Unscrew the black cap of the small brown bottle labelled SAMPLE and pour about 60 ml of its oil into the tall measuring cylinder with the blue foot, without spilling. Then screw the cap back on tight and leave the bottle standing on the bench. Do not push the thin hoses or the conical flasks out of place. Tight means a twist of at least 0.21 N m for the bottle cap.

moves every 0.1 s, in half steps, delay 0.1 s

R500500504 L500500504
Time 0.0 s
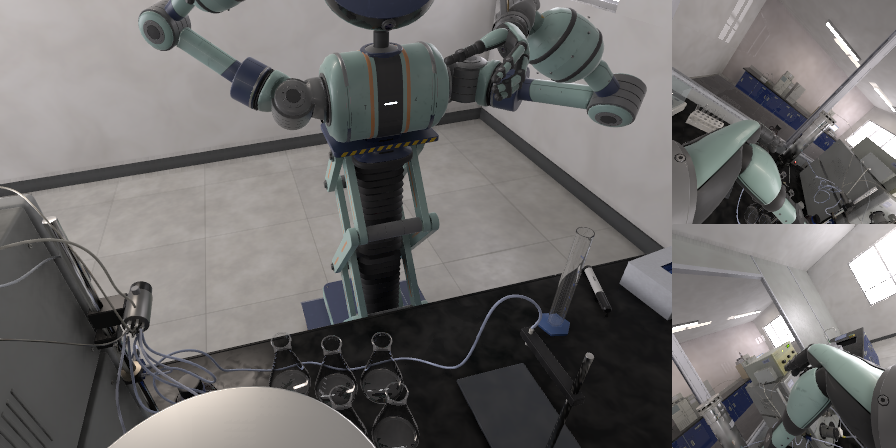C537 R455534455530532410412474461096t515488623i521606624m504606625r487607622e395564537 L554568442415528456453497588096t515512623i521394624m504394625r487393622e646605493

hold
Ri501500500r500489501
Ri502500500m501500500r500458494
R498498504i502500500m502500500r502437467
Rm502500500r503450448
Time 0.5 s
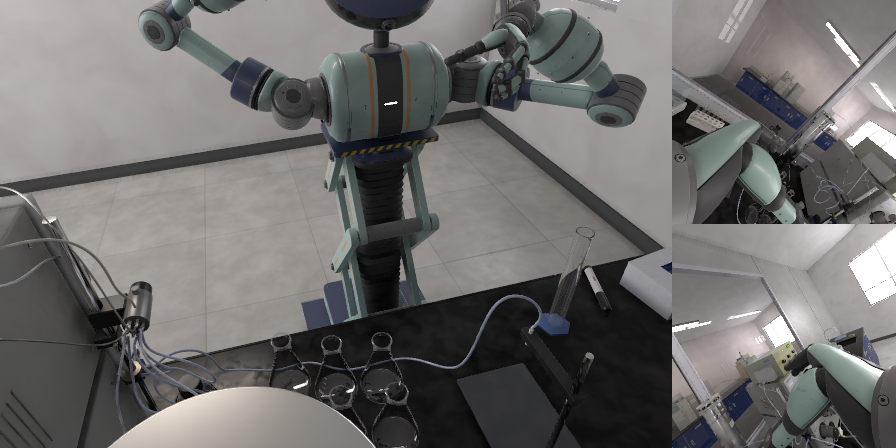C537 R456534455530532410412474461096t515488623i522605624m504606625r487599622e395564538 L554568442415528456453496588096t515512623i521394624m504394625r487393622e646606493

Rr502479458
Rr501496480
Rr500499493
Ri500498501r500500495
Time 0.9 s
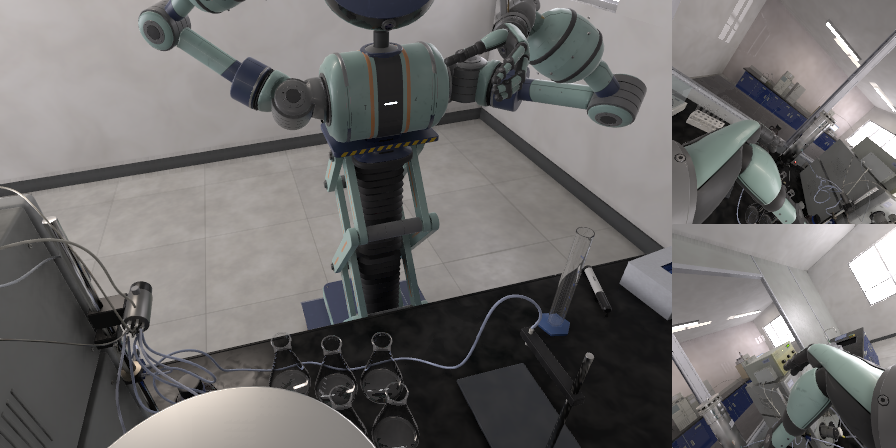C537 R455534455530532410412474461096t515488623i523606624m506606625r490540572e395564537 L554568442415528456453496588096t515512623i521394624m504394625r487393622e646606493

R500500500502496498500t500504501i500493501m500496500r500501496
R499502496506488497500t500507501i500490501m500493500
R498506486513476494500t500509501i501489500m500490500
R499512474522464489500t500510501i501490500m500490500
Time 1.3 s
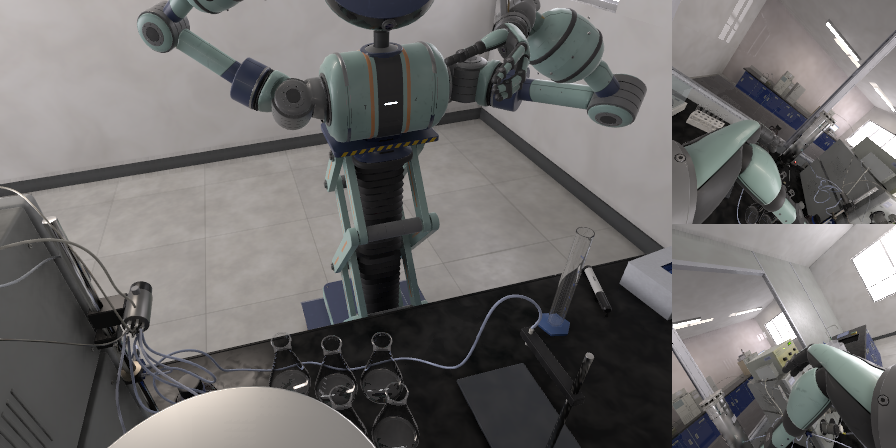C537 R456534454534534412413476457094t515492624i523598626m506602625r490540566e394565536 L554568443415528456453496588096t515512623i521394624m504394625r487393622e646606493

R500516466526454485500t500510500i500491500m500489500
R501518462528450485500t500511500i500495500m500490500
R501518460528450483500t500504500i500497500m500495500
R503520460528450483500t500503500m500496500
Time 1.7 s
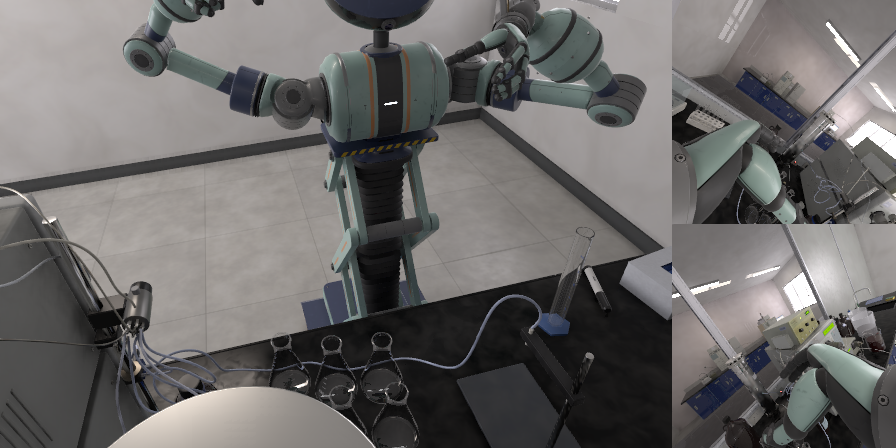C537 R457538447563544436431494428069t515504625i524587626m506589625r490540566e387575522 L554568442415528456453496588096t515512623i521394624m504394625r487393622e646606493

R503522458526450481500t500504500i500498500m500498500
R501524456527452479500t500514500i499494500m500494500r500500498
R502528454527452477500t500501500i500500499m500499500r500500499
R502532452527452475500i500502500m500501500r500500501
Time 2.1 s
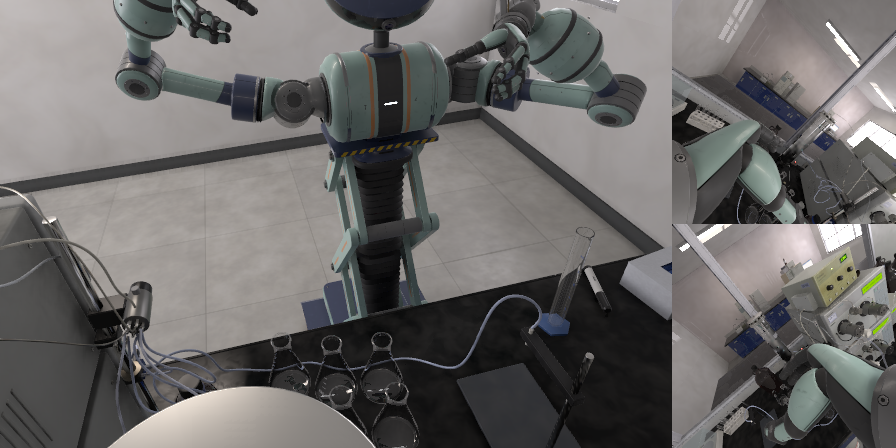C537 R459543438587543475464520409058t515511625i524584626m506584625r490540566e385583508 L554568442415528456453496588096t515512623i521394624m504394625r487393622e646606493

R502534448528456471500r500500501
R501538446528458469500
R499546443527462463500
R497552439525470457500
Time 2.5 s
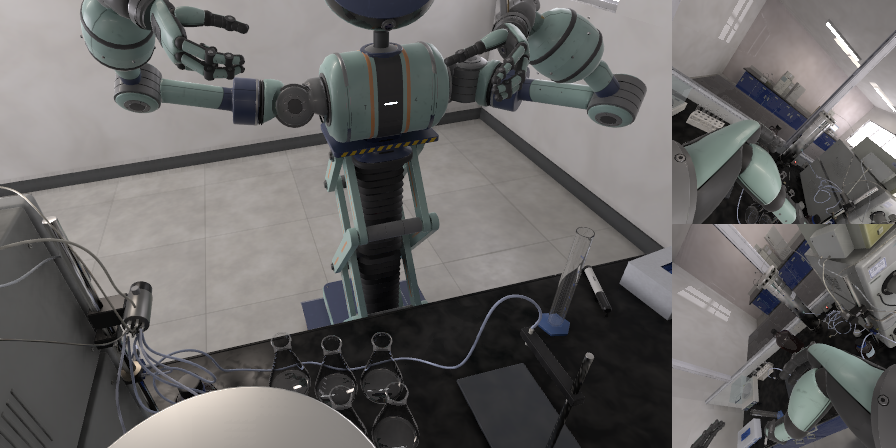C537 R460550427596524516504544410062t515509625i524586625m506585625r490540566e385586499 L554568442415528456453496588096t515512623i521394624m504394625r487393622e646606493

R491558438526484453500
R485564442524498449500
R480568453523508446500
R476570465525514447500
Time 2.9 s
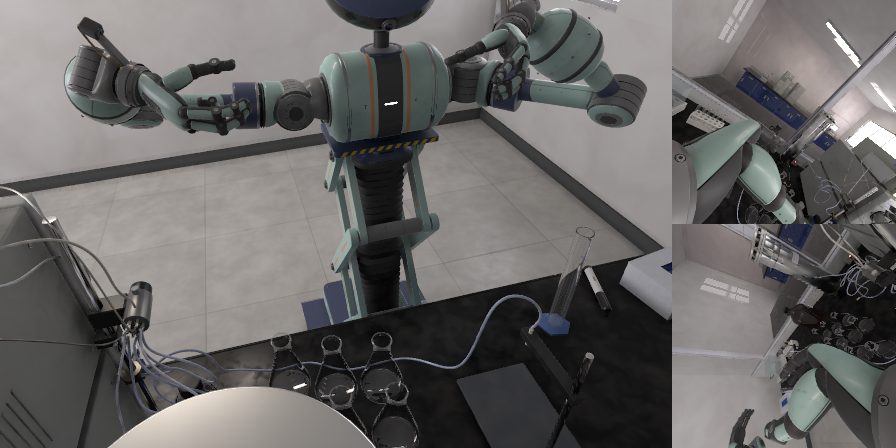C537 R459562413594484531534553422062t515508625i524586625m506585625r490540566e385596492 L554568442415528456453496588096t515512623i521394624m504394625r487393622e646606493

R475574475525516447500
R476576483524518449500e500582514
R477578487526518449500e503578523
R479580491526518449500e512582520
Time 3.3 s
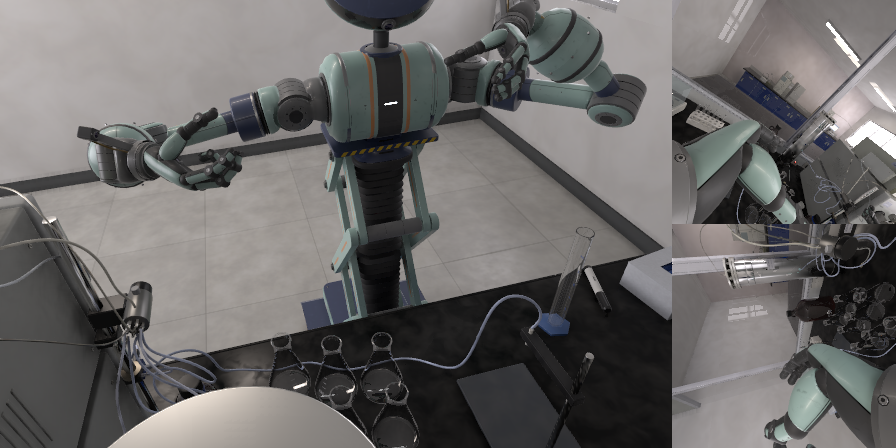C537 R453576403581443513547550427062t515508625i524586625m506585625r490540566e384621495 L554568442415528456453496588096t515512623i521394624m504394625r487393622e646605493

R477584491528518449500e520590519
R477582493526516449500e530594518
R476582495526516449500e544606518
R478578497526518449500e556610519
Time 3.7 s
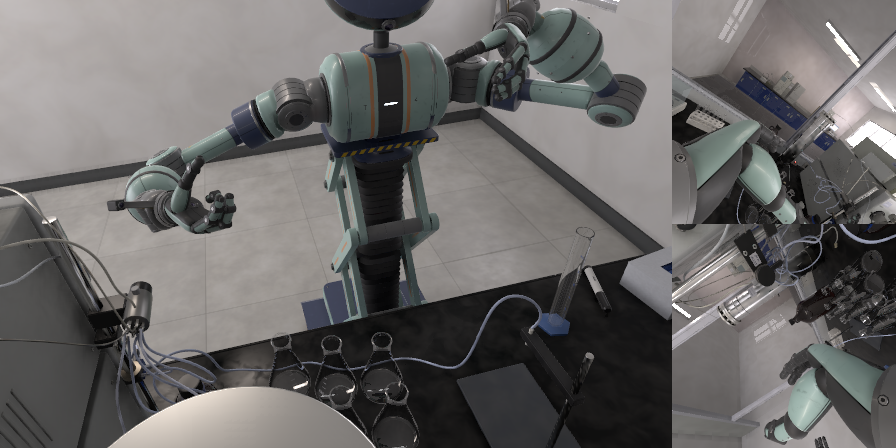C537 R446593399553416489555544429062t515508625i524586626m506585625r490540566e388643503 L554568442415528456453496588096t515512623i521394624m504394625r487393622e646606493

R478576501526518449500
R475576503526518449500
R476574501528516451500
R478572499530516451500
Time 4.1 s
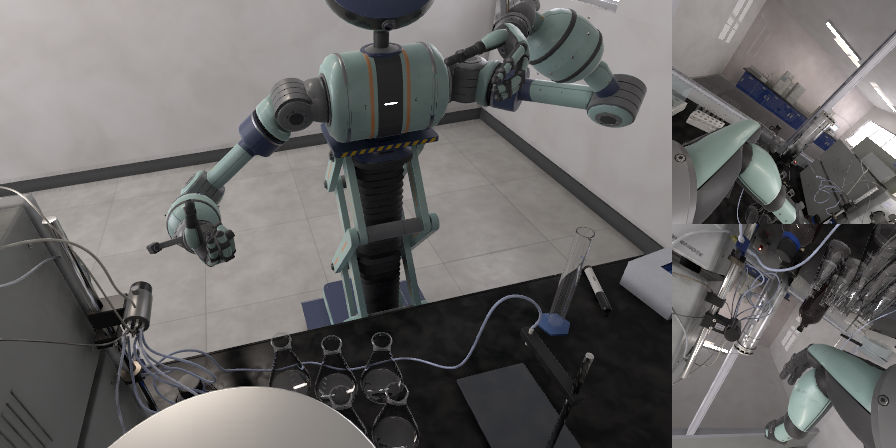C537 R440611397514407465561535429062t515508625i524586625m506585625r490540566e402667513 L554568442415528456453496588096t515512623i521394624m504394625r487393622e646606493

R482568500532514452500
R484562498532512452500
R487556494536508452500
R491550493538504454500
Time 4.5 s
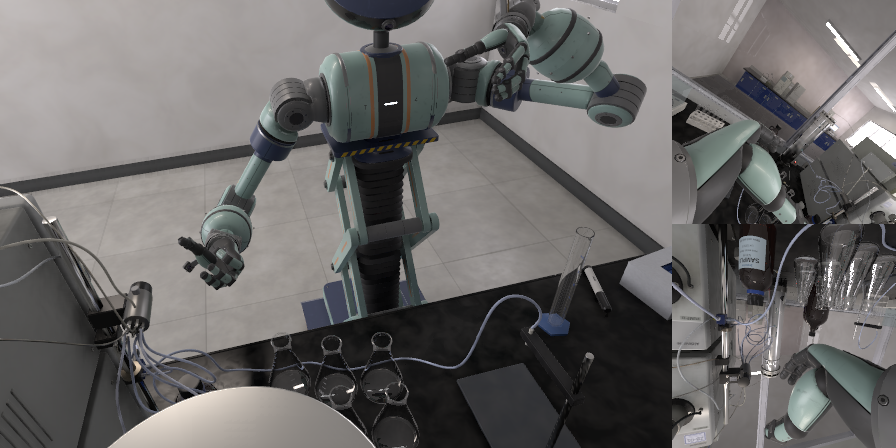C537 R434627395476420445566529430062t515508625i524586626m506585625r490540566e421682519 L554568442415528456453496588096t515512623i521394624m504394625r487393622e646606493

R493544491540502455500
R497540490542500457500e543520465
R499534488543496459500e526510455
R504526486543490459500e505498442
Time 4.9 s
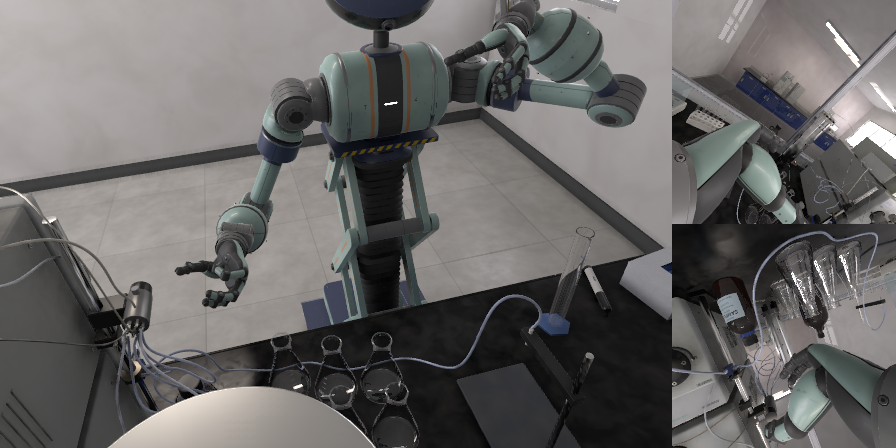C537 R432639392452453425574525437062t515508625i524586626m506585625r490540566e431688518 L554568442415528456453496588096t515512623i521394624m504394625r487393622e646606493

R506520485543488459500e484488434
R508518483545486461500e471478426
R511512479545480463500e461468421
R513506477543478463500
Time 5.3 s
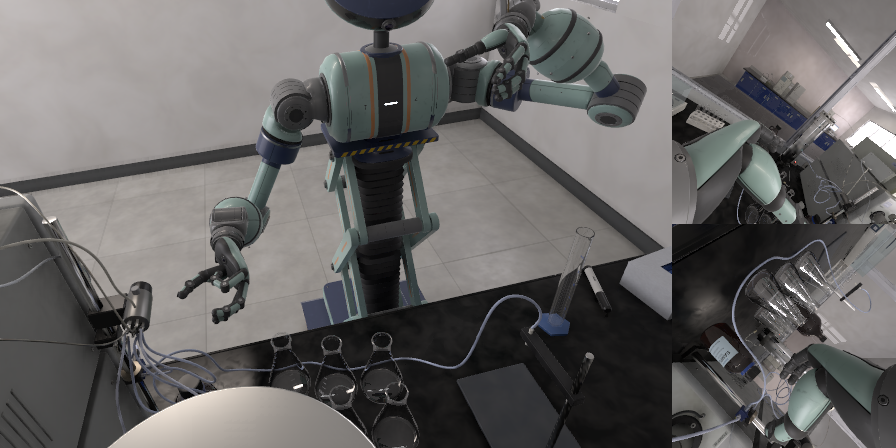C537 R434645387452496412586519452062t515508625i524586626m506585625r490540566e428685508 L554568442415528456453496588096t515512623i521394624m504394625r487393622e646606493

R515502478543476465500
R517498478540474469500
R514496484531478474500
R509498491520486482500
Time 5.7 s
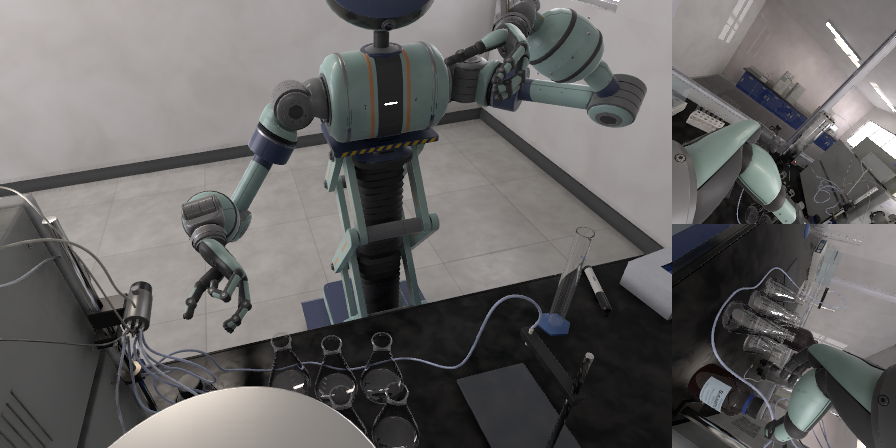C537 R438648381473536411596506473062t515508625i524586626m506585625r490540566e418676494 L554568442415528456453496588096t515512623i521394624m504394625r487393622e646606493

R504498497511492489500
R502498500
hold
hold
